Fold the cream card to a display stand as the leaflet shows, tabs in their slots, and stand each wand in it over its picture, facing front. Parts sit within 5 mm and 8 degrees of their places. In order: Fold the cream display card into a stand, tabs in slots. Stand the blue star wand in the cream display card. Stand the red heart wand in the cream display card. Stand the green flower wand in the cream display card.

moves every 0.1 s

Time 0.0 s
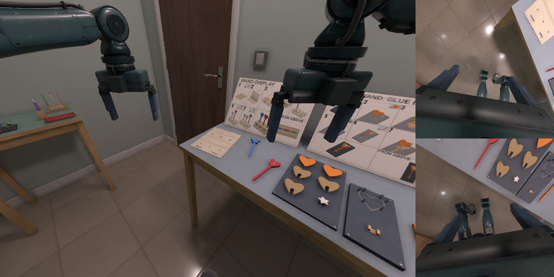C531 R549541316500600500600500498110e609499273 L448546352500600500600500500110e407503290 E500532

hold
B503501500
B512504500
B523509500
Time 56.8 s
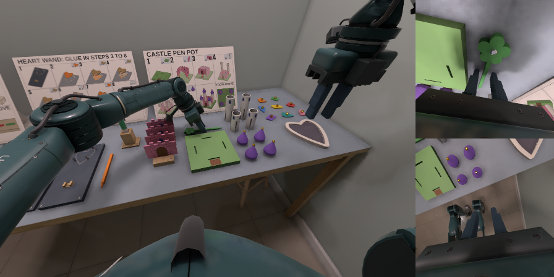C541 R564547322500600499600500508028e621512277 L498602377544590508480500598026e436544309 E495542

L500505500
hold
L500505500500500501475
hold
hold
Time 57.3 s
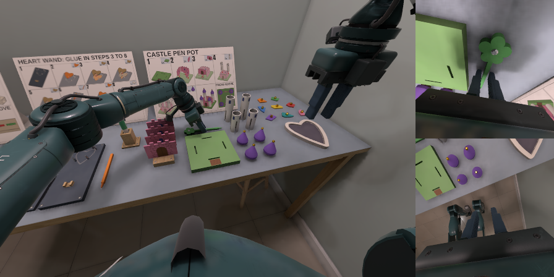C541 R564547322500600499600500508028e621512277 L498602377543590509481500598016e435544309 E495542

hold
hold
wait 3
L500502501
L500497501
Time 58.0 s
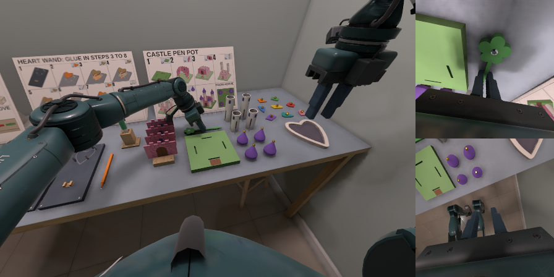C541 R564547322500600499600500508028e621512277 L498602377543590509481500598007e436544309 E495542

L501484499
L501470497
L501457495e495473499
L500451492501501500500
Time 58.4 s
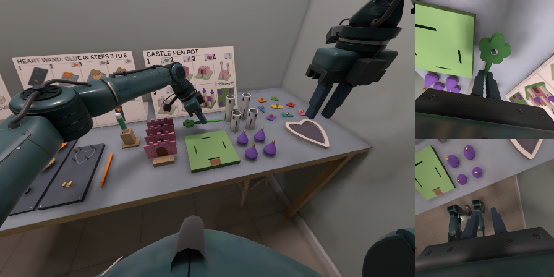C541 R564547322500600499600500508028e621512277 L499587376543590509480500598007e434537308 E495542

L495451484504503501500
L488457475507506501500
L479466466512510503500
L472474459516514504500
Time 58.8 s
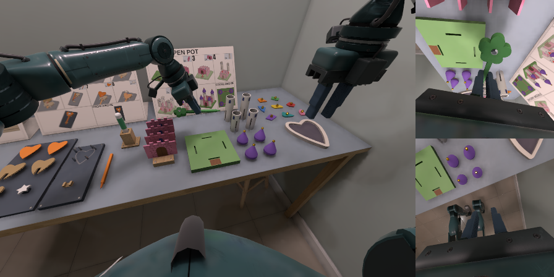C541 R564547322500600499600500508028e621512277 L492570364541589517492485598007e419525303 E495542

L463479455519517506500e441479466
L455481454522519508500
L448483457524521511500
L442485461525522514500
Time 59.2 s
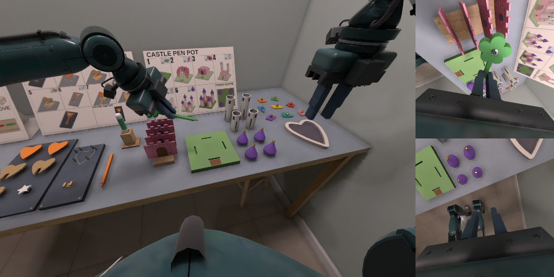C541 R564547322500600499600500508028e621512277 L472563345538585536523454586007e393519285 E495542

L436487469526522516500
L432489477526521518500e455515435
L429490485525520520500
L427491491524519521500
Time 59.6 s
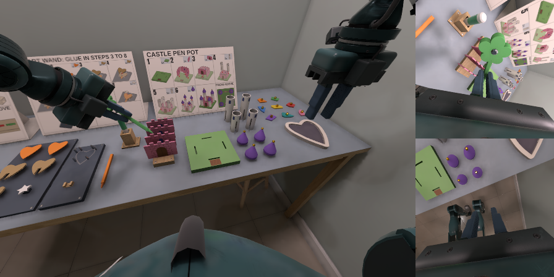C541 R564547322500600499600500508028e621512277 L443557336531576557559438551007e373526258 E495542

L425492494523518523500
L424493494523517524500
L425494494522516526500
L426495495522515528500
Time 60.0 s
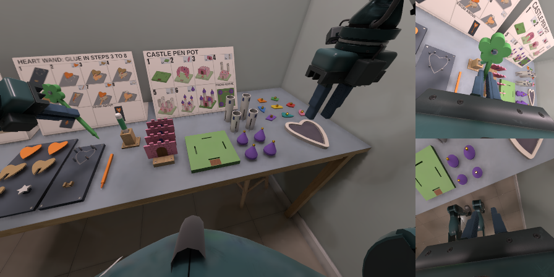C541 R564547322500600499600500508028e621512277 L411554334522563574588454513007e367539231 E495542

L428497501521513528500
L431498508519511527500e505516471
L438500514515509524500e502509487
L448500519512506519500e500501499
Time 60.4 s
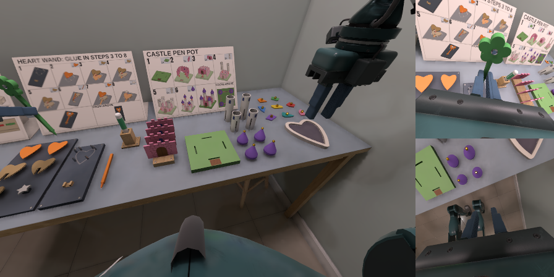C541 R564547322500600499600500508028e621512277 L382553338515548586599488490007e368545217 E495542

L460502519508504513500e499497507
L472501517505502509500e499498510
L483501512e498497509
L491501507
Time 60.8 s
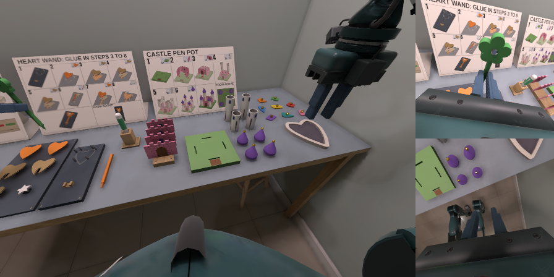C541 R564547322500600499600500508028e621512277 L371554344512544589599499487007e367544221 E495542

L496501503
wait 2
L501500500
hold
E506499
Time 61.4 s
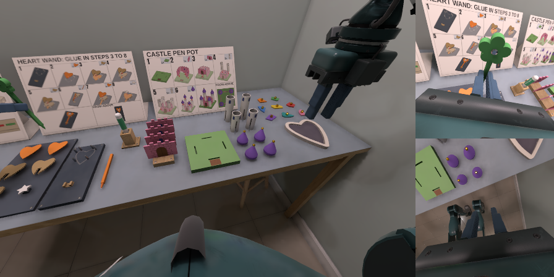C541 R564547322500600499600500508028e621512277 L371554344512544589599499487007e367544221 E495542

E527495
E558489
E586483
E599480
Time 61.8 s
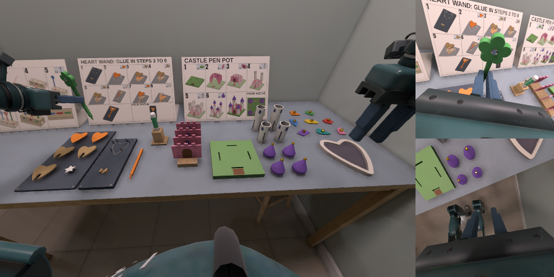C539 R584548303500600499599500483028e629513246 L403555373533544583593499463007e369545254 E509539

E591482
E563487
hold
hold
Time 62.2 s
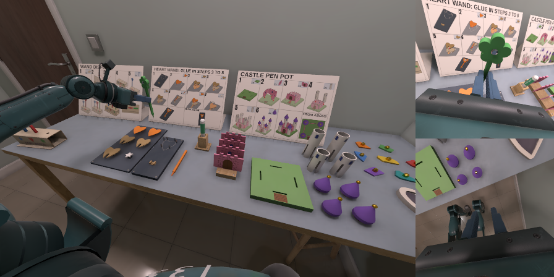C536 R600549278499600499591500458028e628514211 L444556393554544571580499440007e380546288 E525536

hold
hold
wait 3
B499502504
B498507514
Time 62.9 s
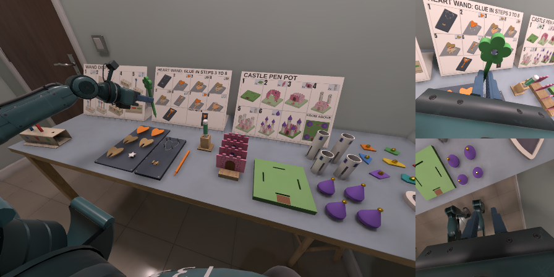C535 R601549278499600499590500457028e628514209 L445556394555544571579500439007e381546290 E525536

B497514526
B496520537
B494525546
B492529554
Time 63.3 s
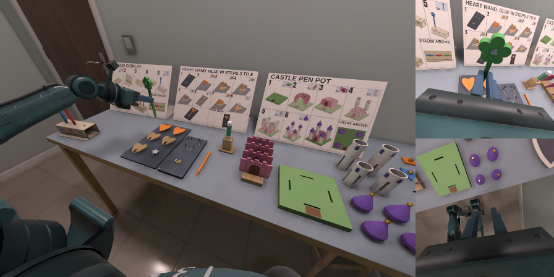C535 R601549278499600499590500457028e629514207 L445556394555544571579499439007e383546291 E525536

B491532560
B491534563
B491535564
B491534563
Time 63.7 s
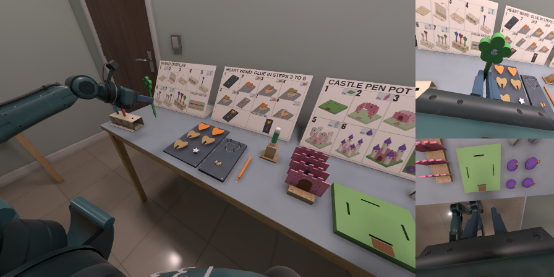C535 R601549278499600499590500457028e629514206 L445556394555544571579499439007e384546292 E525536

B491532561
B492529556
B494525548
B495521538
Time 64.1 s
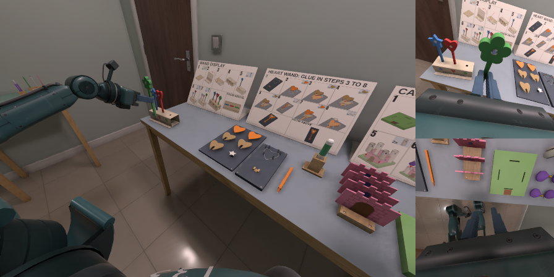C535 R601549278500600499590500457028e629514208 L445556394555544571579499439007e383546291 E525536

B496515528
B498509517
hold
hold
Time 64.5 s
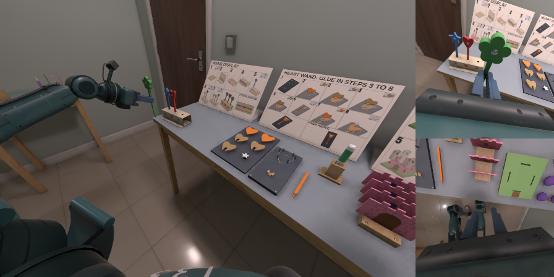C535 R601549278500600499590500457028e628514210 L445556394555544571579499439007e380546289 E525536

hold
hold
hold
L502500503
L506500507
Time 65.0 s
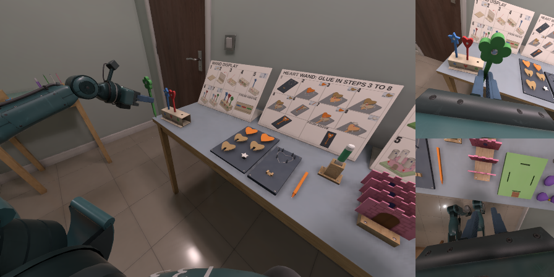C535 R601549278499600499590500457028e628514210 L445556394555544571579499439007e381546290 E525536

L513502515
L520503525
L527504536
L533505544500501500500
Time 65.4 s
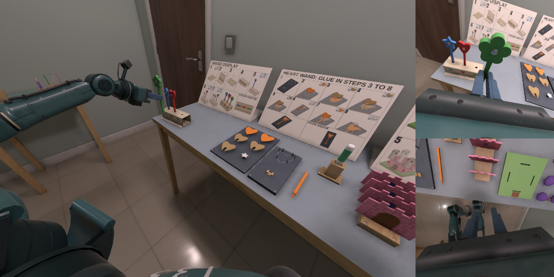C535 R601549278500600499590500457028e628514210 L454558405555544571579499439007e386541301 E525536

L534507549
L532509550
L523512544501501500500e537497535
L514514535e531501526
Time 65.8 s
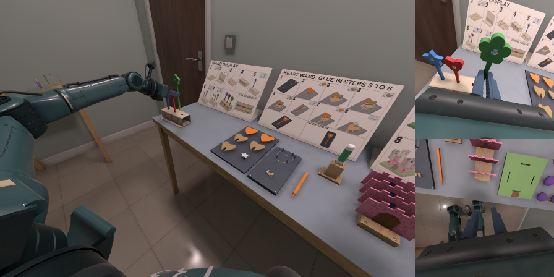C535 R601549278500600499590500457028e628514210 L467562425556545570578500437007e402537319 E525536

L503514523
L497512512
L495508504
L496504500
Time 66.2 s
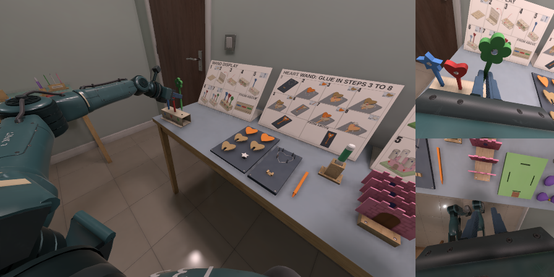C535 R601549278499600499590500457028e628514210 L467567431556544570578500437007e408539323 E525536

L498502499500501499500
hold
L499500500500500500500
hold
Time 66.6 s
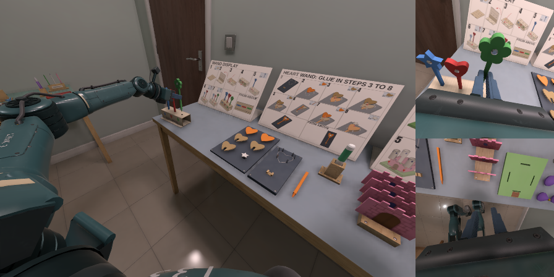C535 R601549278499600499590500457028e628514210 L467567431557544570577500437007e407540323 E525536

hold
hold
L500502501
L500504501500499501500
L500508502
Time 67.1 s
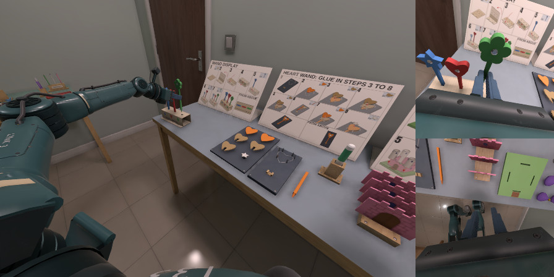C535 R601549278499600499590500457028e628514210 L466568431556544570578500437007e407540323 E525536

L500510502
L500513501500499500500
L500513500
L500514500
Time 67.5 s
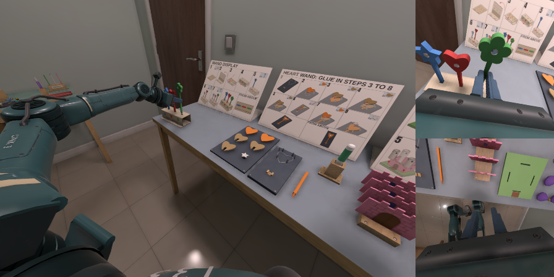C535 R601549278499600499590500457028e628514210 L466573432555544571579501438007e408542323 E525536

L500515500
L500517500
L500517500
L500516500
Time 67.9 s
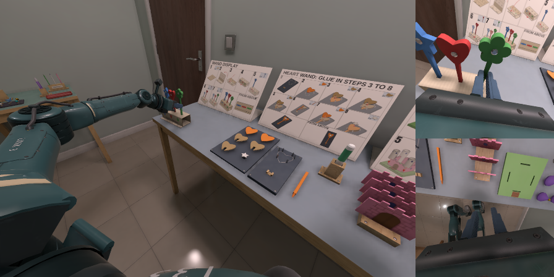C535 R601549278499600499590500457028e628514210 L466580432555544571579501438007e408545323 E525536

L500513500
L500509500
L500505500
L500503500
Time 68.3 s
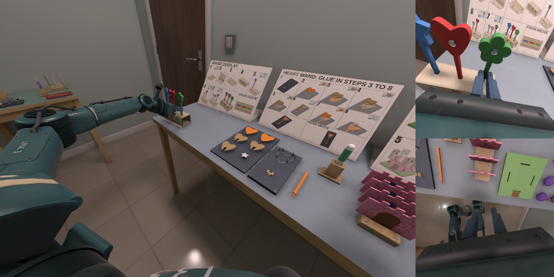C535 R601549278499600499590500457028e628514210 L466584432555544571579501438007e409547324 E525536

hold
hold
L500502500499500500518
hold
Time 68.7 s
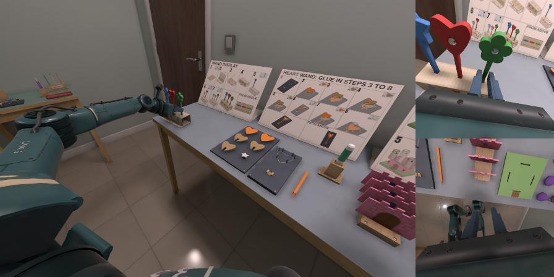C535 R601549278499600499590500457028e628514210 L466585432555544571579500438018e409547324 E525536

hold
L500499500
hold
hold
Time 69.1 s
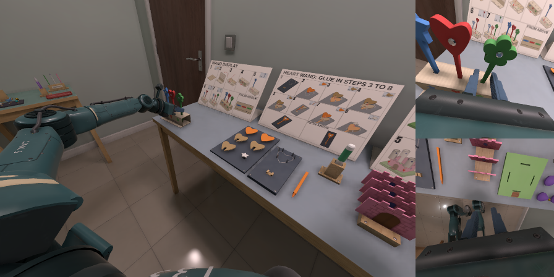C535 R601549278499600499590500457028e628514210 L466584432555544571579500438025e409547324 E525536

L499499498
L496498495
L492495490500500501504
L487491484e482489488
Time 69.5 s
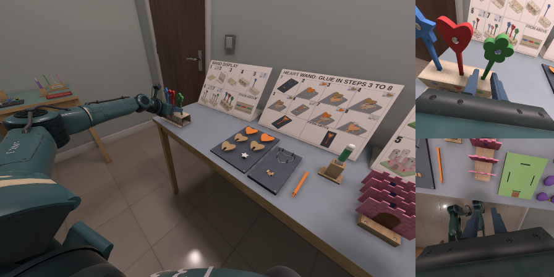C535 R601549278499600499590500457028e628514210 L464583429555545571579501438030e406546322 E525536

L485485480498501501508e479487484
L485478480496500503500e482485483
L486471482494500505507e486483486
L487463484492500506500
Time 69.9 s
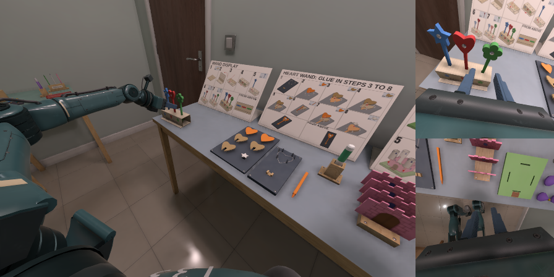C535 R601549278499600499590500457028e628514210 L457572421552552567579501438042e398540315 E525536

L488460485491500507506
L489461487491500508500
L491468489492500506500
L495477493494500504500
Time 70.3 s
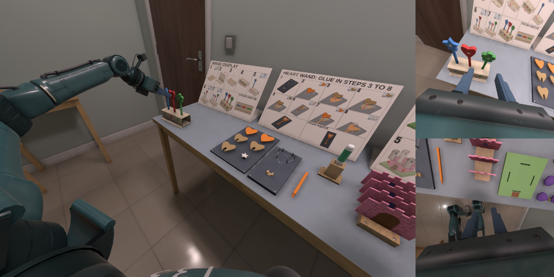C535 R601549278499600499590500457028e628515210 L453557415547564560579500438048e397535314 E525536

L497488496
L499495499499500501500
L500499500499500501503
hold
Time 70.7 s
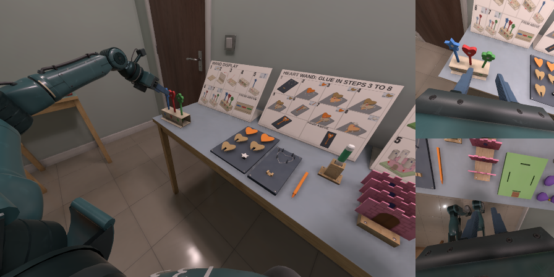C535 R601549278499600499590500457028e628515210 L453555415546567559579500438051e398533314 E525536

hold
hold
hold
L500500500
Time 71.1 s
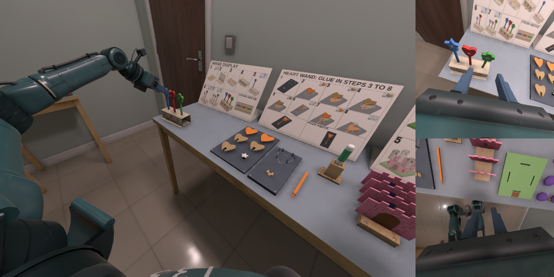C535 R601549278499600499590500457028e628514210 L453555415546567559579501438051e398533314 E525536

hold
hold
hold
hold
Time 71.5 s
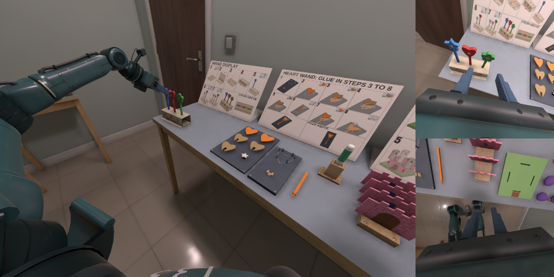C535 R601549278499600499590500457028e628514210 L453555415546567559579501438051e398533314 E525536

done
